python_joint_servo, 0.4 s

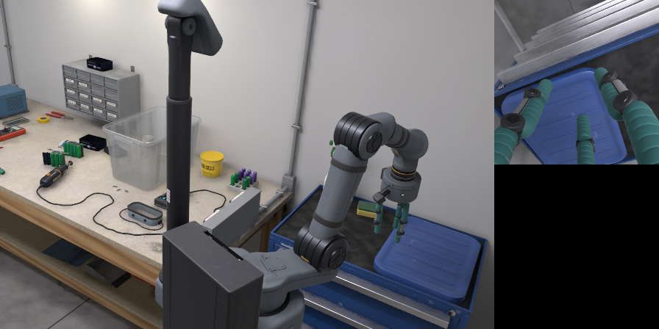R joints 19 -16 6 110 -15 66 -61, 539 -56 209, 14 4 -99, -61 79 -5, 58. Torso joints 871. Base. Camera -582 -592 956, 62 65 -44, 75 -66 8
arm.servo_j([0.335, -0.280, 0.102, 1.915, -0.259, 1.157, -1.060])
arm.gripper.move(0.058)
torso.move(0.871)
base.move(0.000, 0.000, 0.000)

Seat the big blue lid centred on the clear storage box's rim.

arm.servo_j([0.470, -0.258, 0.349, 1.816, -0.143, 0.965, -1.309])
